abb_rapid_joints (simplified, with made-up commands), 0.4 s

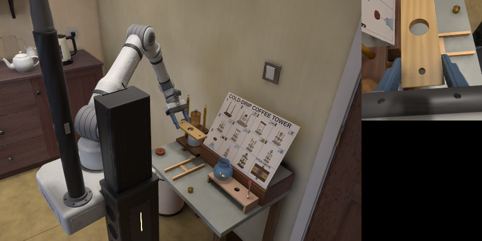R joints 65 49 99 -42 66 -30, 135 -491 188, -70 7 -71, 10 100 0, 58. Torso joints 537. Base. Camera -801 364 929, 65 -58 -49, -66 -76 3
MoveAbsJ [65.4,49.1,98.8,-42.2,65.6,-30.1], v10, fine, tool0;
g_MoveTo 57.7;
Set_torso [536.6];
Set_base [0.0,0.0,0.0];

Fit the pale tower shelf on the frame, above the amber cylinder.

MoveAbsJ [63.9,44.7,89.6,-38.3,76.8,-38.6], v300, fine, tool0;
g_MoveTo 51.8;
